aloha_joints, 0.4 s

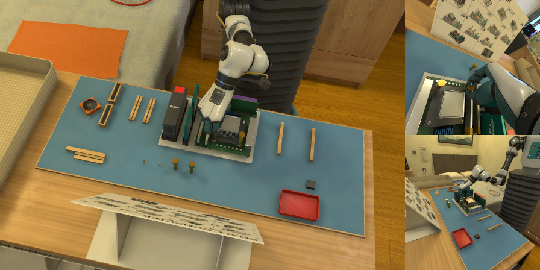R joints 20 3 91 -19 -81 38, 528 -314 99, 0 2 -100, 76 -65 -1, 9, tips 15 34 124, 25 57 125, 7 60 125, -10 40 57, -21 40 52. Torso joints 454. Base. Camera 1211 -505 1113, -54 12 -83, 15 99 5
[0.348, 0.059, 1.581, -0.333, -1.420, 0.665, 0.09, 0.015, 0.034, 0.124, 0.025, 0.057, 0.125, 0.007, 0.060, 0.125, -0.010, 0.040, 0.057, -0.021, 0.040, 0.052, 0.454, 0.000, 0.000, 0.000]

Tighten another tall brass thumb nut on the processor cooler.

[0.574, -0.044, 1.179, -0.691, -1.739, 1.500, 0.00, 0.016, 0.047, 0.119, 0.022, 0.049, 0.122, 0.006, 0.052, 0.122, -0.011, 0.042, 0.056, -0.022, 0.042, 0.051, 0.454, 0.000, 0.000, 0.000]
